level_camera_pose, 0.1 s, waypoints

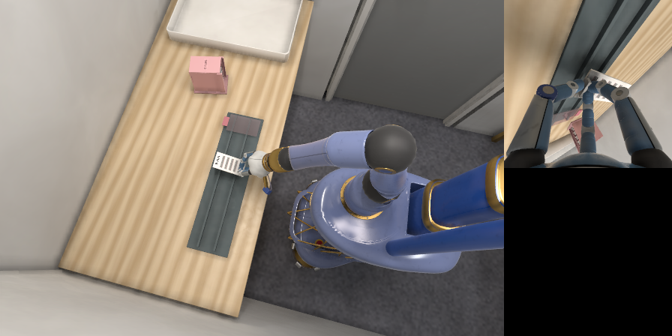R -47 1031 337, -59 79 15, -77 -61 19, 3, tips 0 -15 147, 6 3 146, -6 3 146. Base. Camera 1106, -1 95 31, 100 1 0
R488758334441579515423439519003t500500500i500500500m500500500 B500500500

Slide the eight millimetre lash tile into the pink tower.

R491754357440579515424438519001t500506497i494497496m506496496
